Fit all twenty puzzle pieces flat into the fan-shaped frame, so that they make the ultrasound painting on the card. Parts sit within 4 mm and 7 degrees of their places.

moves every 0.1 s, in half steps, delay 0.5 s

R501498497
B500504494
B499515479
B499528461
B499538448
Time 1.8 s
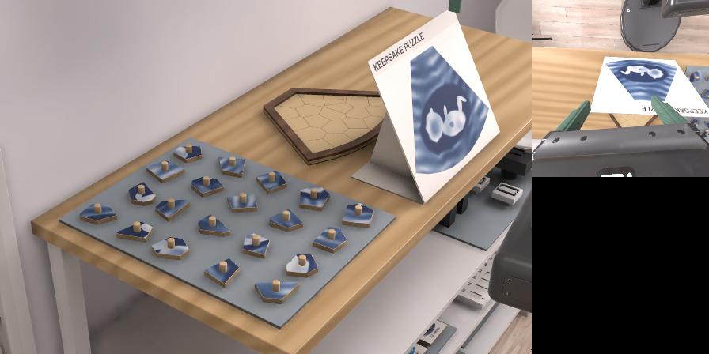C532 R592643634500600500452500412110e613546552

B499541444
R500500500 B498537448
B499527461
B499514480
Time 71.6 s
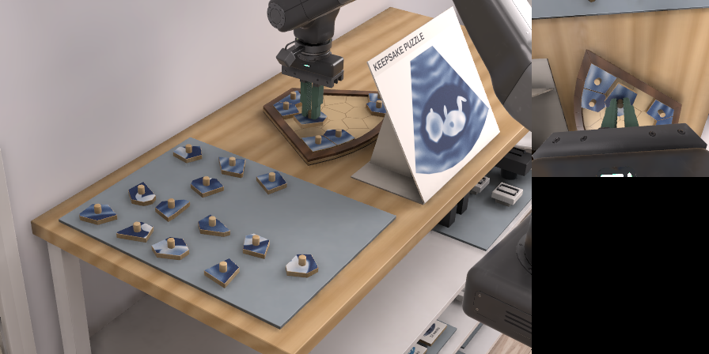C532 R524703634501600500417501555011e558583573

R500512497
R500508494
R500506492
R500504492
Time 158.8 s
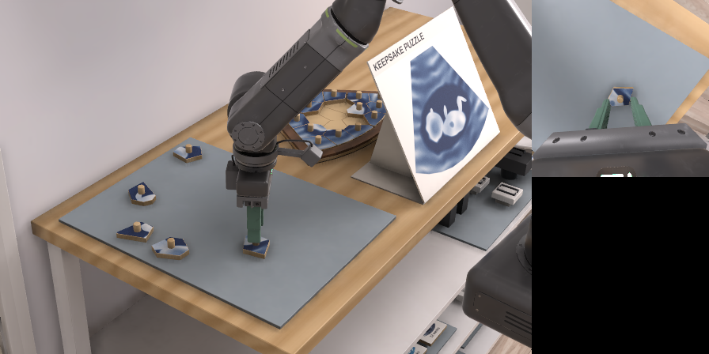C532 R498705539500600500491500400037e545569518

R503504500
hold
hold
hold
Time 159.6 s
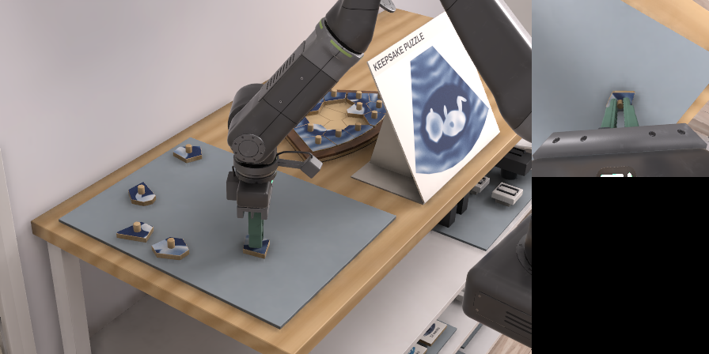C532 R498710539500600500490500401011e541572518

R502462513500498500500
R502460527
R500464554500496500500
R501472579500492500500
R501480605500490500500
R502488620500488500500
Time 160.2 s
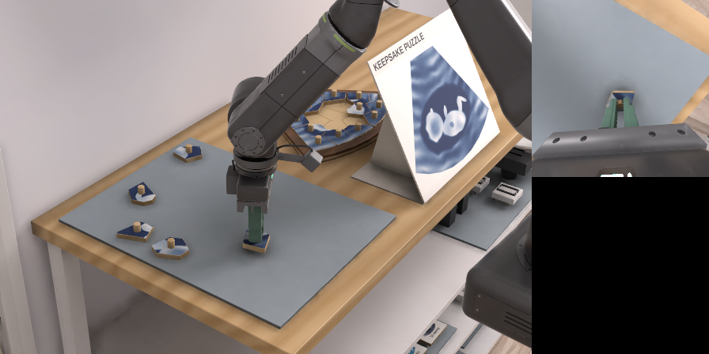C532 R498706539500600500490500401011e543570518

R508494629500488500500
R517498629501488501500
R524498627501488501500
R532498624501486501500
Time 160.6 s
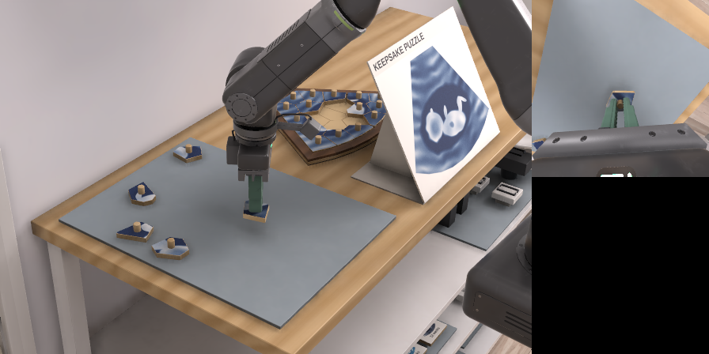C532 R498699553500600500494500400011e547568524

R543498621501486499500
R553498617501488499500
R565500611501488501500
R573498605501488501500
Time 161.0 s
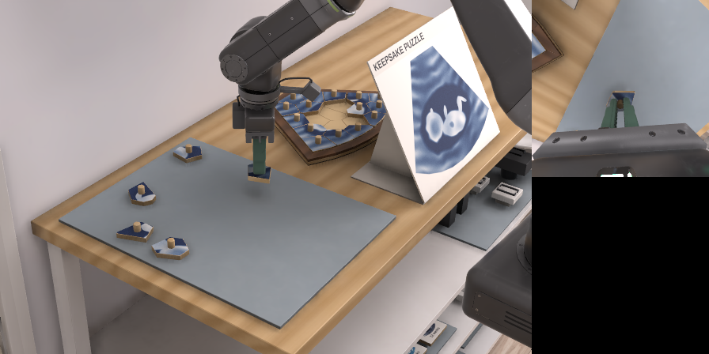C532 R500699580500600500503500400011e548571539

R581498600501488499500
R587498594501488499500
R593502588500488500500
R595504583501488501500
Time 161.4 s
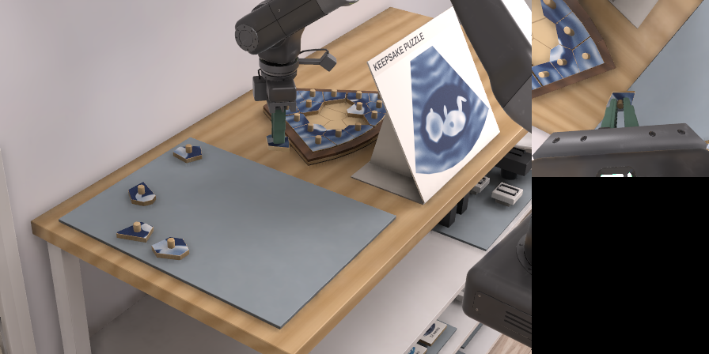C532 R509699606500600500513500401011e551575554

R587508571503490500500
R575512557501492499500
R551514539501494499500
R533512524500496500500
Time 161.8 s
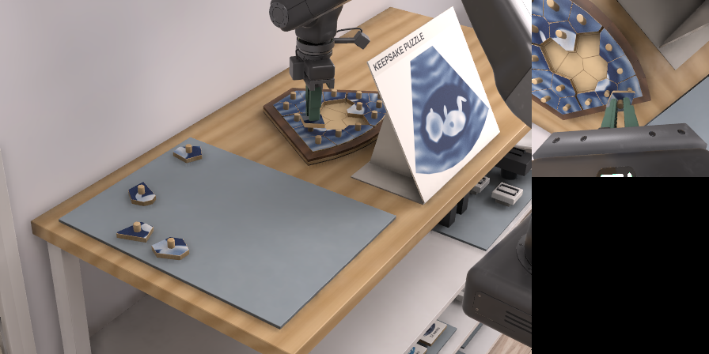C532 R527699628500600500522500403011e560577567

R516508510
hold
R500498497
hold
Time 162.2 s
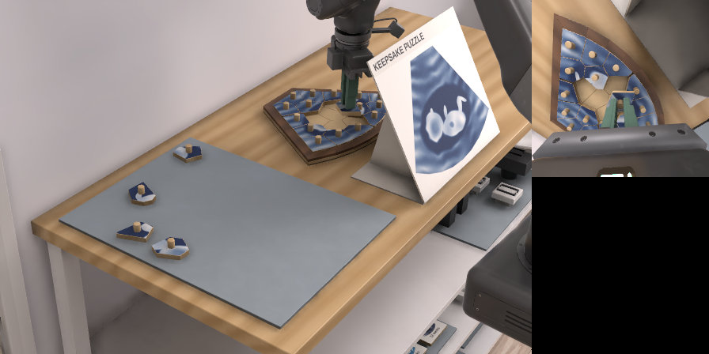C532 R544701642500600500529500404011e568580577

hold
hold
hold
hold
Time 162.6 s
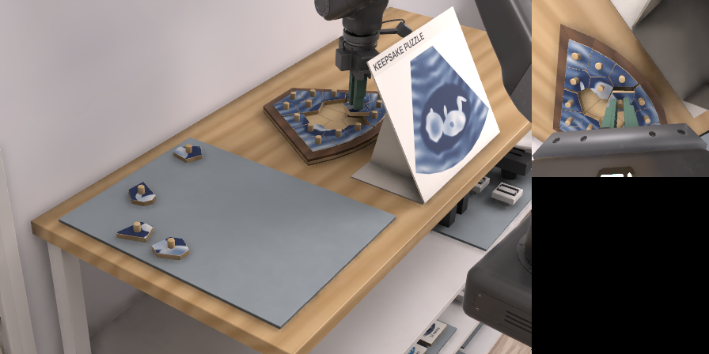C532 R547703645500600500531500405011e570581580

R499498496
hold
hold
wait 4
R501506499
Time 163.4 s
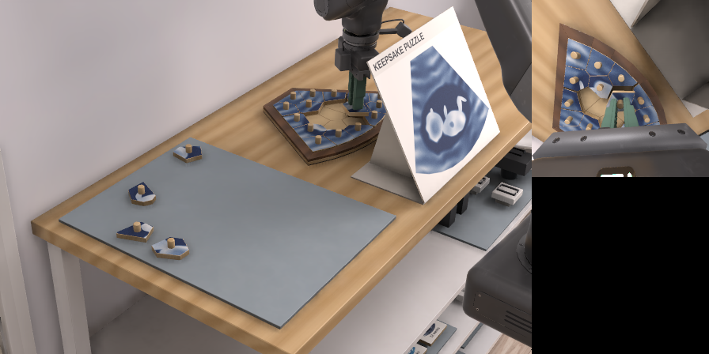C532 R547703644500600500531500405011e570581580

R501516499
R501520499
R500516497
R500514497
R501514499
R504510499
R506504500
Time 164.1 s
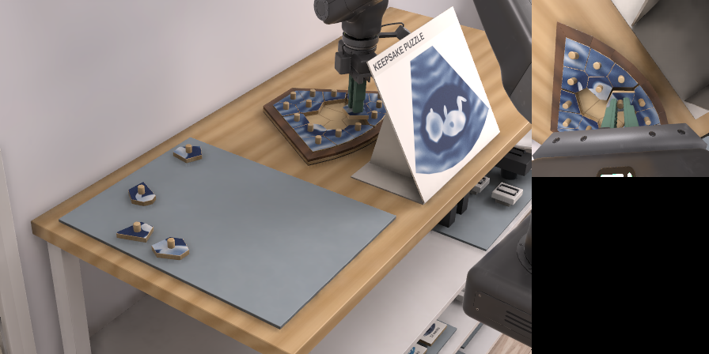C532 R547705644500600500531500405011e570582581

R504502499
R503504497
hold
hold
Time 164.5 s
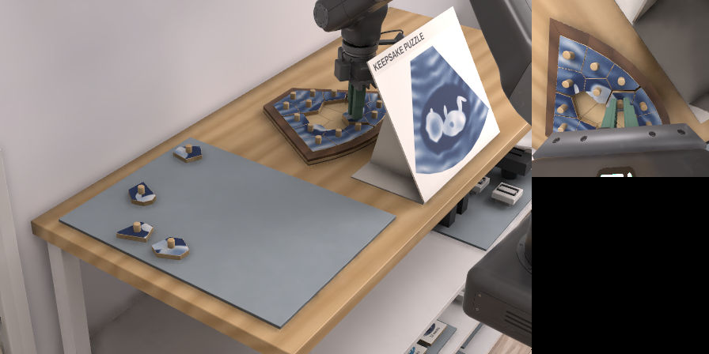C532 R547708644500600500531500405011e569584582

R500500497500500500513
hold
hold
hold
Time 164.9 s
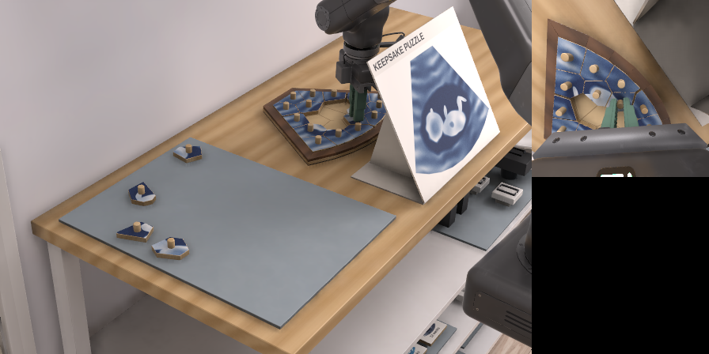C532 R548709644500600500531500405011e569585583

hold
hold
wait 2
R501486499
R500474497
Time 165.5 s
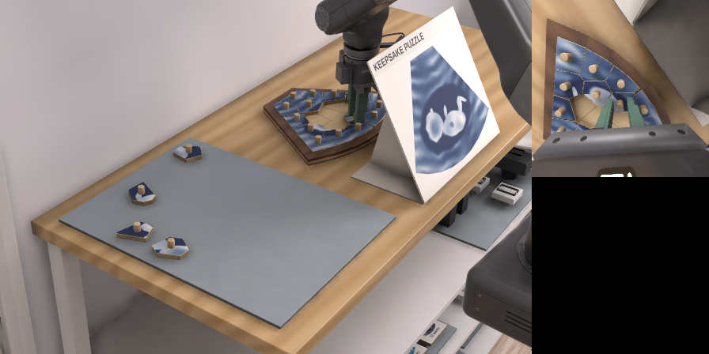C532 R548710644500600500531500405024e569585583

R494468489
R483470478500498500513
R467474456500496500500
R451478435500494500500
R437486416500492500500
R426490404500492500500
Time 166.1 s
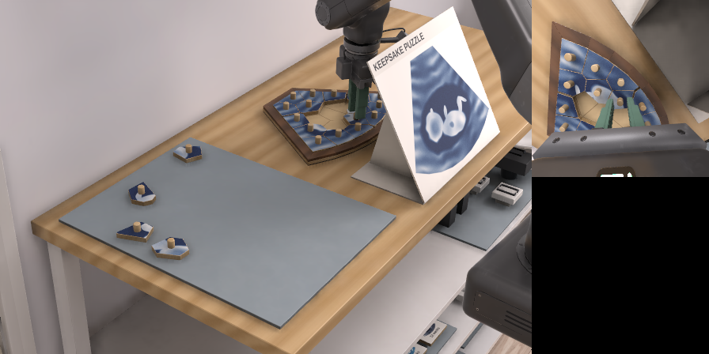C532 R548706644500600500531500405024e569583582

R421496397500492500500
R420498396500492500500
R421498397500492500500
R421498397500492500500
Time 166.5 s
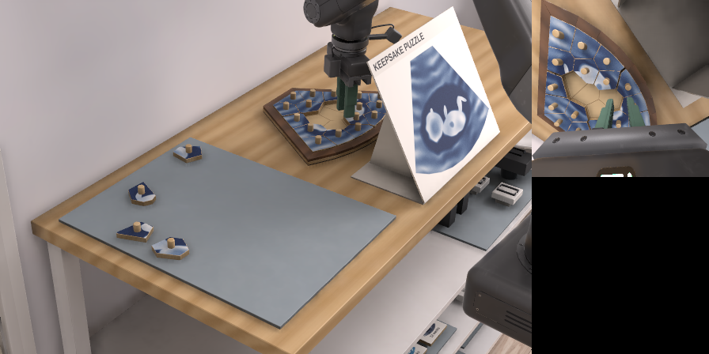C532 R539701634500600500534500406029e567578575

R421498397499492501500
R423498399499492501500
R423498399499492501500
R421500397500492500500
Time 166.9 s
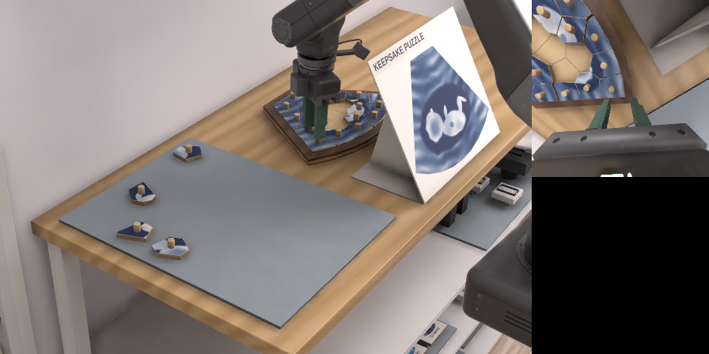C532 R522701612500600500539500408037e559574562

R421500397500490500500
R423500399499490501500
R424498400499492501500
R423498399499492501500
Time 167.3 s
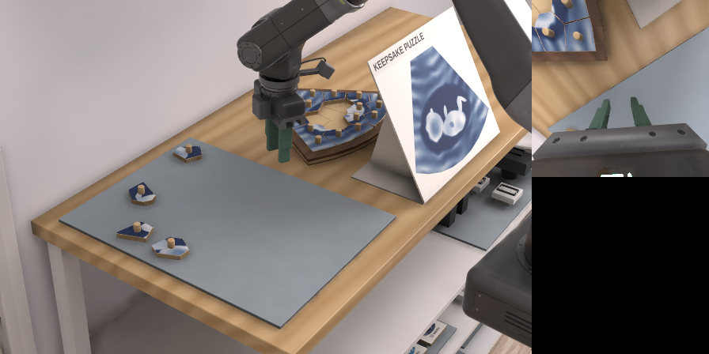C532 R505701590500600500545500411037e551573549

R423500399499492501500
R424504400500492500500
R433508411500492500500
R444512425499494501500
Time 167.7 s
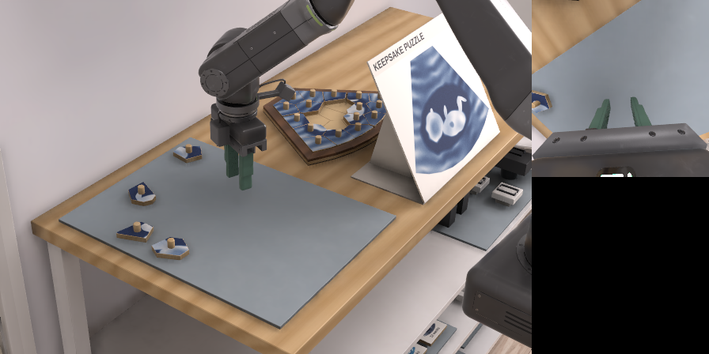C532 R488701568500600500551500414037e543574535

R461514448499496501500
R477512469
R491508486
hold
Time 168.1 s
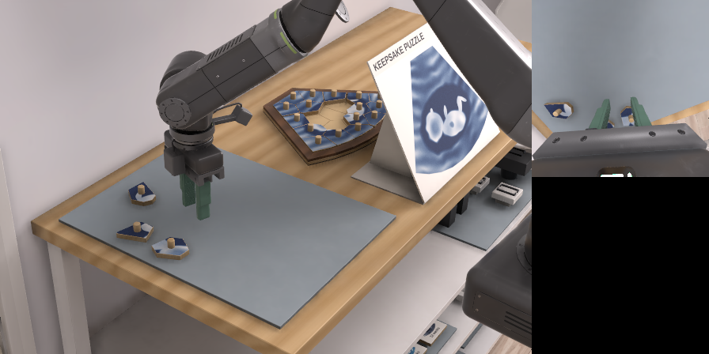C532 R471702547501600501556500417037e535579523

hold
hold
hold
hold
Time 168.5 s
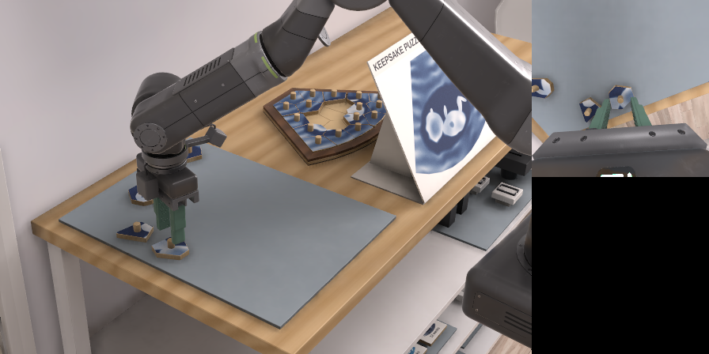C532 R464705537501600500558500418037e530584516

R503498503
hold
R504498501
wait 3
R503506500
